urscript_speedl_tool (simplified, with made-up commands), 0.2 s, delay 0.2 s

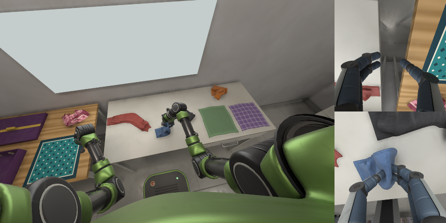R 11 827 405, 2 100 0, 99 -2 16, 4, tips 0 -16 145, 12 6 147, -12 6 148. L -522 818 244, 0 100 0, -99 0 -15, 42, tips 0 30 145, 12 -29 147, -12 -29 147. Base. Head -11 57. Camera 1701, 0 84 54, 100 0 0

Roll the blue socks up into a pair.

right: speedl(in_tool([-0.007, -0.057, 0.005, -0.60, 0.06, -0.16]), a=5)
right: rq_move(255)
right: set_thumb([0.000, 0.000, 0.000])
right: set_index([0.000, 0.000, 0.000])
right: set_middle([0.000, 0.000, 0.000])
left: speedl(in_tool([0.000, 0.000, 0.000, 0.00, 0.00, 0.00]), a=5)
left: rq_move(169)
left: set_thumb([0.000, 0.000, 0.000])
left: set_index([0.000, 0.000, 0.000])
left: set_middle([0.000, 0.000, 0.000])
set_base([0.000, 0.000, 0.00])
set_head([0.00, 0.00])
